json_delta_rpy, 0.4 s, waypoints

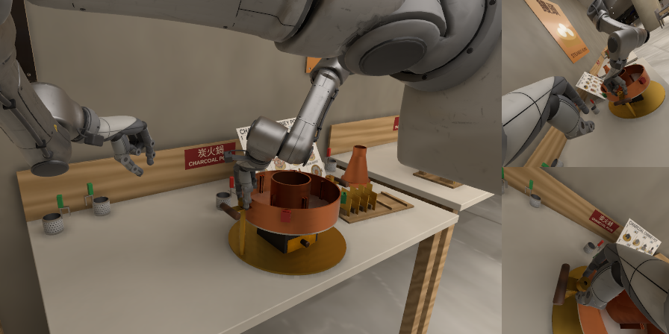R 545 103 173, 0 0 -100, 95 -31 0, 18, tips 15 26 134, 16 75 136, 7 47 77, -11 43 69. L 547 360 320, 18 -39 -90, -38 82 -43, 8, tips 16 -33 134, 17 -67 136, 7 -47 80, -11 -43 71. Base. Camera -161 586 577, 76 -55 -34, -57 -82 3

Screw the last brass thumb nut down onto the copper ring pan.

{"right": {"position": {"x": -0.7, "y": -0.6, "z": -1.2}, "rotation": {"roll": 0.0, "pitch": 0.1, "yaw": 12.3}, "thumb": {"thumb_x": 0.2, "thumb_y": 0.4, "thumb_z": 0.0}, "index": {"index_x": -0.4, "index_y": -0.9, "index_z": 0.0}, "middle": {"middle_x": -0.1, "middle_y": 0.2, "middle_z": 2.7}, "ring": {"ring_x": 0.0, "ring_y": 0.0, "ring_z": 2.8}}, "left": {"position": {"x": -0.2, "y": 0.0, "z": -1.0}, "rotation": {"roll": 0.1, "pitch": 0.0, "yaw": 0.0}, "grip": 0.07, "thumb": {"thumb_x": 0.0, "thumb_y": -0.3, "thumb_z": -0.4}, "index": {"index_x": -0.1, "index_y": 0.1, "index_z": 0.0}, "middle": {"middle_x": 0.0, "middle_y": 0.0, "middle_z": 0.1}, "ring": {"ring_x": 0.0, "ring_y": -0.2, "ring_z": -0.3}}, "base": {"forward": 0.1, "left": 0.1, "turn_left": 0.0}}
